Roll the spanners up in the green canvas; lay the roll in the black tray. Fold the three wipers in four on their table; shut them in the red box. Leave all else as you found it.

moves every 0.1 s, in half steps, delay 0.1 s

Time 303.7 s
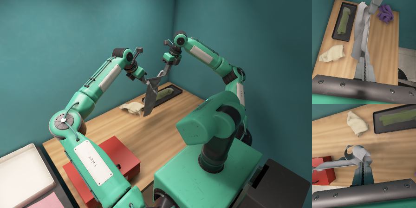C537 R522626489470596500568521570003e618619476 L494625463542582538568499426002e434609361

hold
hold
hold
hold
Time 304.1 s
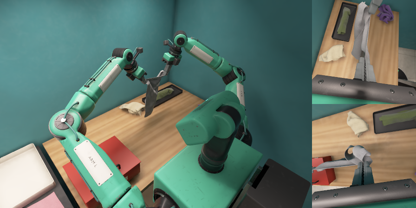C537 R522626489470596500568521570003e618619476 L494625463542582538568499426002e434609361

hold
hold
hold
hold
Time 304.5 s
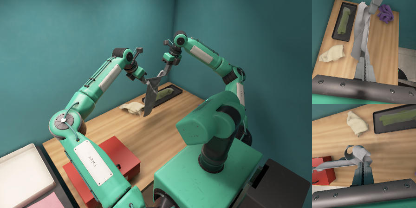C537 R522626489470596500568521570003e618619476 L494625463542582538568499426002e434609361

hold
hold
hold
hold
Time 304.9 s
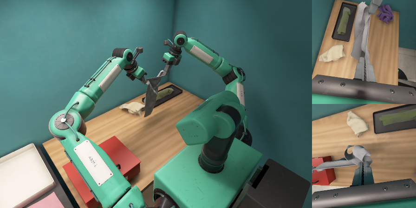C537 R522626489470596500568521570003e618619476 L494625463542582538568499426002e434609361

hold
hold
hold
hold
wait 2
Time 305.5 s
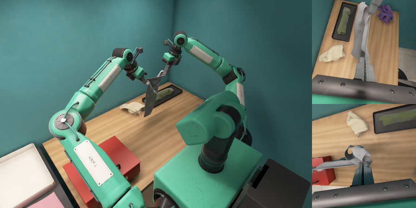C537 R522626489470596500568521570003e618619476 L494625463542582538568499426002e434609361

hold
hold
hold
hold
